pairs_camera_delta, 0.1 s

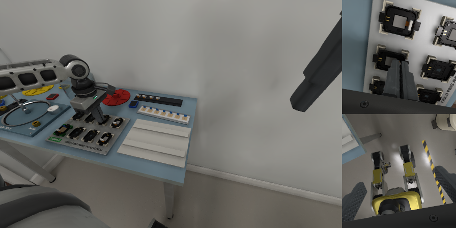R 184 0 109, 0 74 67, 91 29 -31, 110. L -283 18 528, 0 74 67, -24 65 -72, 2. Base. Head 25 42. Camera 407, 0 -74 -67

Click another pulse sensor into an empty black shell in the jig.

R: position x=+0 y=+0 z=+0 | L: position x=+0 y=+2 z=+2 rotation rx=+0.0 ry=+0.0 rz=+0.0 grip=+13 | base forward=+0 left=+0 turn_left=+0.0
